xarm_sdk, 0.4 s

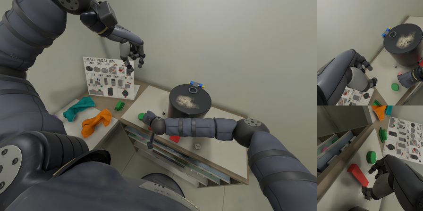R 422 205 53, 57 -9 -82, 5 100 -7, 25, tips 15 19 125, 15 74 126, 6 44 75, -10 40 67, -21 39 60. L 412 257 423, 0 0 -100, -92 38 0, 11, tips 15 -28 124, 15 -66 126, 6 -43 74, -10 -40 66, -21 -39 60. Base. Camera 119 32 634, 58 26 -77, 41 -91 0
right.set_servo_cartesian([422.4, 204.9, 53.0, -175.0, 34.9, 180.0])
right.set_gripper_position(219)
right.move_thumb(14.6, 19.0, 124.6)
right.move_index(15.3, 74.0, 125.5)
right.move_middle(6.2, 43.5, 74.6)
right.move_ring(-9.9, 40.0, 66.6)
right.move_little(-21.0, 39.1, 59.7)
left.set_servo_cartesian([411.6, 256.5, 423.4, -179.9, 0.2, -112.6])
left.set_gripper_position(99)
left.move_thumb(15.2, -28.2, 124.2)
left.move_index(15.0, -65.6, 125.6)
left.move_middle(6.4, -43.2, 74.2)
left.move_ring(-10.0, -39.9, 66.0)
left.move_little(-21.2, -38.7, 60.0)
base.move(0.0, 0.0, 0.0)

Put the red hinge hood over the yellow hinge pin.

right.set_servo_cartesian([421.9, 204.1, 29.8, -175.0, 34.9, 180.4])
right.set_gripper_position(223)
right.move_thumb(14.5, 18.9, 124.6)
right.move_index(15.2, 73.7, 125.5)
right.move_middle(6.0, 43.6, 75.0)
right.move_ring(-10.8, 40.1, 66.2)
right.move_little(-21.1, 39.2, 58.9)
left.set_servo_cartesian([411.8, 256.1, 423.1, -180.0, 0.2, -112.6])
left.set_gripper_position(100)
left.move_thumb(15.2, -28.7, 124.0)
left.move_index(15.2, -65.8, 125.4)
left.move_middle(6.3, -43.3, 73.8)
left.move_ring(-10.0, -39.9, 65.8)
left.move_little(-20.9, -38.6, 60.0)
